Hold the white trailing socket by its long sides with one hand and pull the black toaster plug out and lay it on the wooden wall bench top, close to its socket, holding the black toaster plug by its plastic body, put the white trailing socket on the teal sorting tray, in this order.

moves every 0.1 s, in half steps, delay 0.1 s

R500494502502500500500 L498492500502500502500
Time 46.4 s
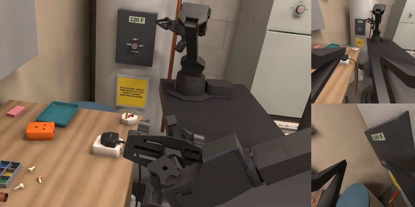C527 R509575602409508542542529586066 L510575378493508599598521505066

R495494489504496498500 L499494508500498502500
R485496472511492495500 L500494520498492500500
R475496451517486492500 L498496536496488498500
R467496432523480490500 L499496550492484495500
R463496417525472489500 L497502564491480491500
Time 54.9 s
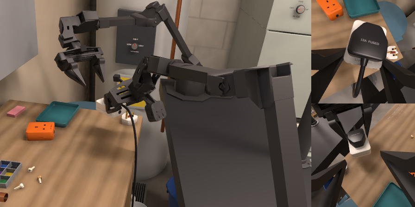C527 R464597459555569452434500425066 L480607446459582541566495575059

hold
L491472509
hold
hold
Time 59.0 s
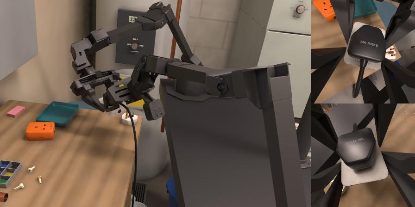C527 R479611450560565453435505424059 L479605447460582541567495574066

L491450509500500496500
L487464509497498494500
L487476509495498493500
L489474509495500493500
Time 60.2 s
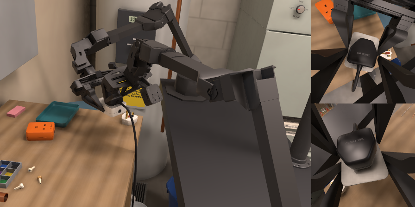C527 R479611450560565453435505424059 L478600449466586538567494574055

L490506499
hold
hold
hold
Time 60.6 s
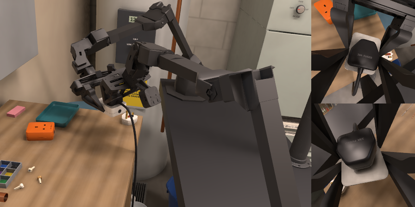C527 R479611450560565453436505424059 L477601449465586538567494574055

L496496498500500500491
hold
hold
L496496498500500500494
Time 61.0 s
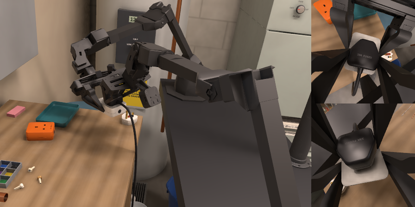C527 R479611450560565453435505424059 L477601449466586538567493574049

hold
hold
R501452494 L496494498500500502490
R503466494495500506500 L494482497504500502500
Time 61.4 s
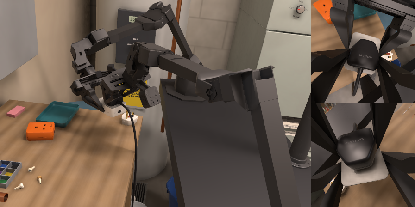C527 R479611450560565453435505424059 L477601449466586538567493574049

R502482496498500504500 L494468499506500505500
R504502498500500500500 L492450501509500507500
R504520500504500498500 L492434503511500509500
R504530502506500497500 L489420505515500512500
R504540504508500497500 L489408505517500512500
R505550509510500497500 L489396507519500514500
R507558511512500497500 L489384509522498517500
R507564511515498496500 L487376509
R507566513 L487370509524498517500
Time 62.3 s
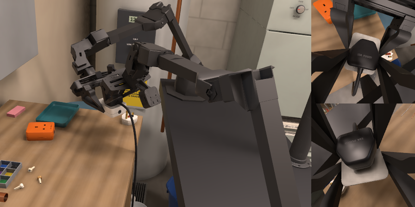C527 R479612450560565453435505424059 L477601449466586538567493574049

R507568513517498496500 L487364511526498519500
R507564513 L487362509
L489376505522500517500
R502502498
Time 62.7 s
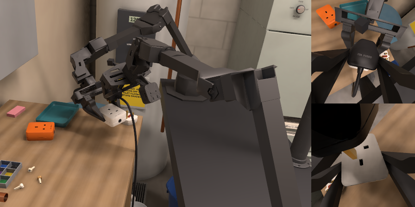C527 R480621452562567458436512424059 L476595450462582542567492574049

hold
L496422500
hold
R498492498 L498426500
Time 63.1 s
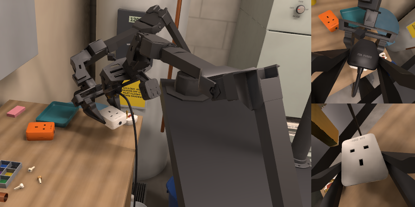C527 R480621453562567459436512424059 L476593451462582543567492574049

R489488511500504504500 L502434498511496509500
R477482526501510506500 L508446497509490509500
R468472537501520512500 L513454493509484509500
R464454538500528518500 L517460490509478511500
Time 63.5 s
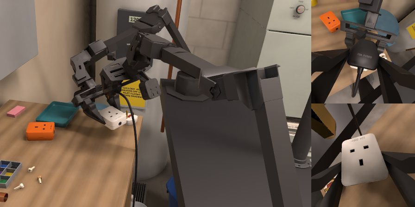C527 R479623455561567459435514426059 L476594450460582542564493576049

R464432534497534526500 L518462486511472513500
R467422529497536530500 L518468484508464517500
R473428525497536530500 L520486480506460517500
R480438522499534528500 L523508476502456518500
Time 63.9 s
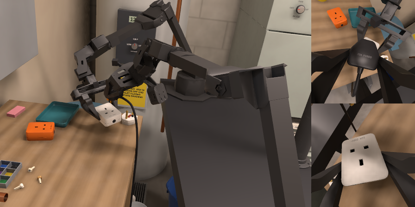C527 R475622460548573452422511438059 L478598448451580534550495586049

R486446519499532524500 L523530474500454518500
R488450515498528522500 L523548472496452518500
R491452509498524520500 L521562476496456516500
R493454507496520518500 L519576478495460513500
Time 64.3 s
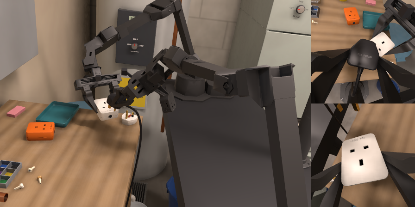C527 R473620463534578447413505451059 L481605445438576519526498596049

R496454504496516516500 L514572483497468512500
R498454500496512514500 L511566487497476510500
L509560493499484508500
L506554499501490506500
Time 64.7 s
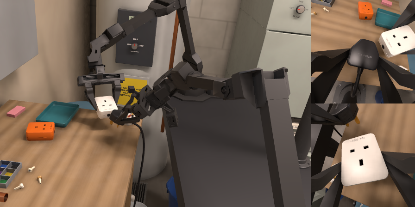C527 R473619465526580446409502459059 L483617442432573506509500600049

L504546500501494506500
R496458496493502509500 L502540502502496504500
L502532502
L502526502
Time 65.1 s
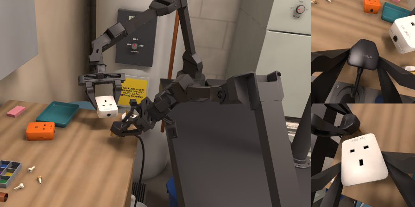C527 R473619465526580446409502460059 L484626442431572502504500600049

L502518502
L502512504
hold
L500498504502502502517
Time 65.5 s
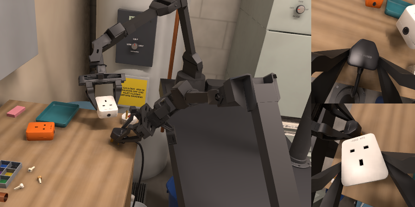C527 R473620465525580446408502460059 L484630441430572502503500600049

hold
L502498502
hold
hold
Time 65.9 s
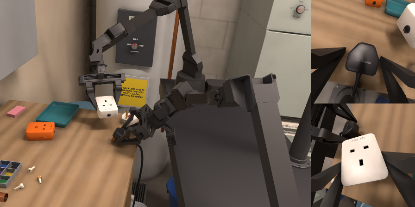C527 R473620465525580446408502460059 L484631441430572502503500600066

hold
hold
hold
hold
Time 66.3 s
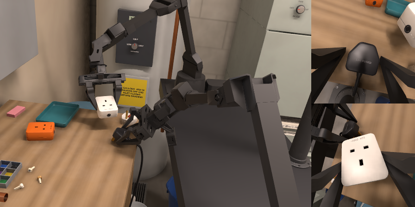C527 R473620465525580446408502460059 L484631441430572502503500600066

hold
hold
hold
hold
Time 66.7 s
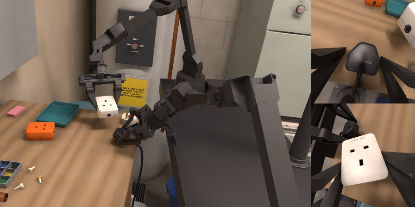C527 R473620465525580446408502460059 L484631441430572502503500600066

hold
hold
hold
hold
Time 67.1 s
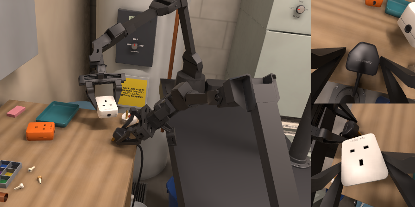C527 R473620465525580446408502460059 L484631441430572502504500600066

hold
hold
hold
hold
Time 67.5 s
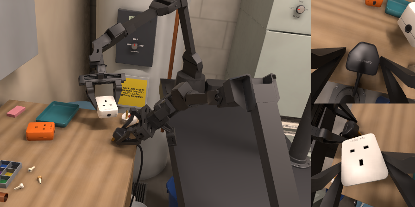C527 R473620465525580446408502460059 L484631441430572502504500600066

hold
hold
hold
hold
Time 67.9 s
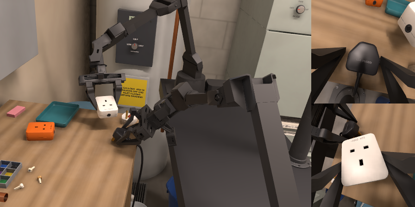C527 R473620465525580446408502460059 L484631441430572502504500600066

R495456493 L498468504502500502500
R493454493 L496446504504500504500
R481442494489506509500 L498420500
R462428498487512509500 L498392498508502503500
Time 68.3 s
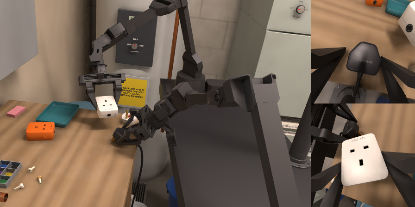C527 R473619465525580446408502460059 L484631441431572501504503600066

R433426503483522508500 L505366492512506501500
R408432512483532508500 L510352485514508498500
R383450519481540506500 L520356468513512493500
R369472524479546504500 L529360459513516489500
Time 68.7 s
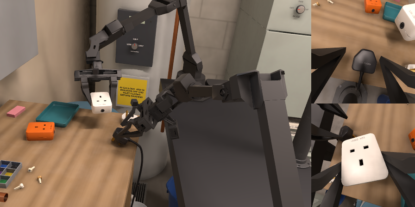C527 R465615466519578440405500470059 L486620439432573503507502600066

R362492525480546500500 L533372451511520487500
R364504527480546500500 L535384452513520487500
R375508525482540502500 L533400453511518489500
R389514522483536504500 L529414457511514489500
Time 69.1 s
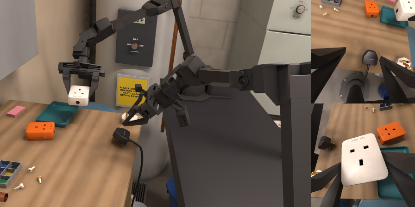C527 R446615470504572431400499492059 L491607432439579511517500599066

R410522516485528504500 L524426464511512493500
R430526513489522505500 L519438472511510495500
R451526509492516503500 L512446481
R467522504
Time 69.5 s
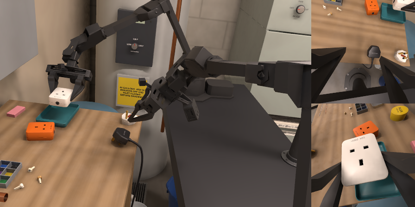C527 R434621472494568427400499507059 L495601427445582515523498597066

L503460494
L500462498508500503500
R488488499
hold
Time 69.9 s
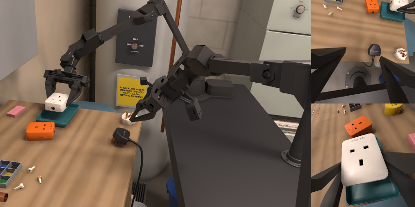C527 R432625473493567426400499509059 L496601426445582516524497597066

hold
R492488499 L498462498
R492492499496500502500
R492502499
R492510501498502500500
R494514501
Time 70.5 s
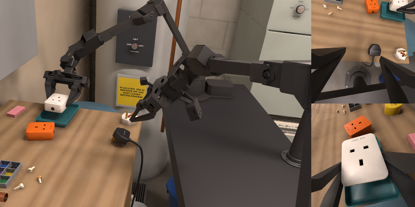C527 R432626473493567426400500509059 L496601426445582516524497597066

R496516502
R498520502498502502500
R500520502
R498518502
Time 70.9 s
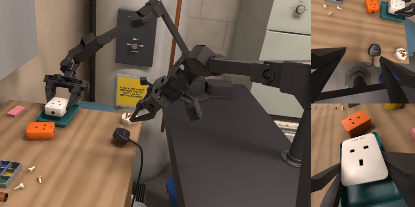C527 R432630473493567426400500509059 L496601426445582516524497597066

R496512502
R496510502
R496506502
R496504502
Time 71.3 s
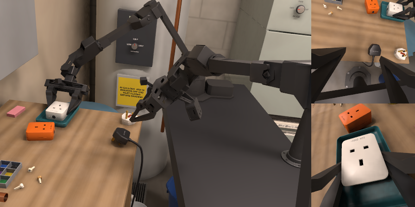C527 R432633473493566426400500510059 L496601426445582516524497597066

hold
hold
R492482501500500504500
R488464501499500508510
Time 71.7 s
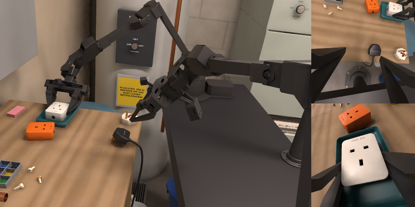C527 R432633473493566425401500510059 L496601426445582516524497597066

R488460501
R488456501497500510500
R488446499
R488434499495500510500
R490422499
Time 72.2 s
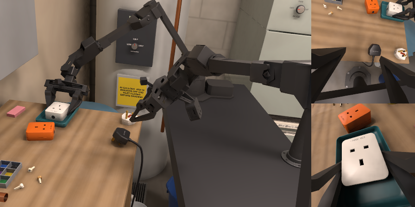C527 R432633473493566426400500510066 L496601426445582516524497597066

R490408499
R490390499
R492380499
R498374504497502512500
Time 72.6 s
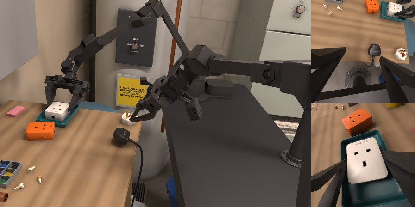C527 R433627473494567426400501510066 L496601426445582516524497597066

R509372511497502510500
R526370521
R545376531
R556386538
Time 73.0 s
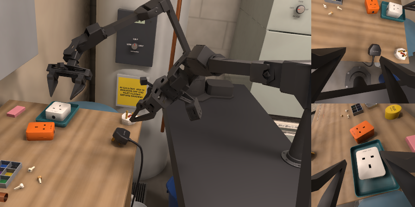C527 R436616476493567426401501510066 L496600426445582516524497597066

R562396541495500510500
R562414539
R556428536
R545440529495500510500
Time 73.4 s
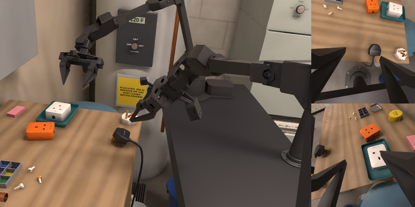C527 R446608482493567426401501510066 L496600426445582516524497597066

R536446522
R523452515
hold
hold
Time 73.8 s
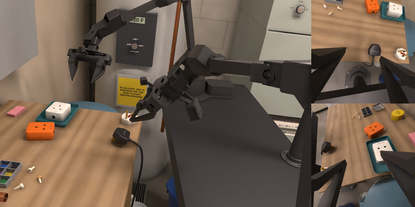C527 R450606484493566425401500510066 L496600426445582516524497597066

hold
hold
hold
hold
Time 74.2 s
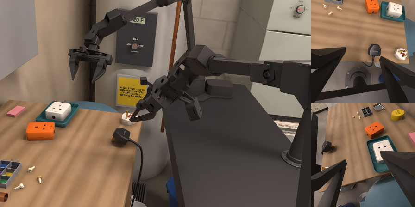C527 R450606485493566425401500510066 L496600426445582516524497597066

hold
hold
hold
hold
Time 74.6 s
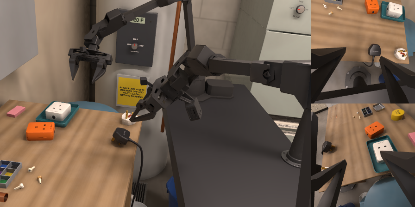C527 R450606485493566425401500510066 L496600426445582516524497597066

done
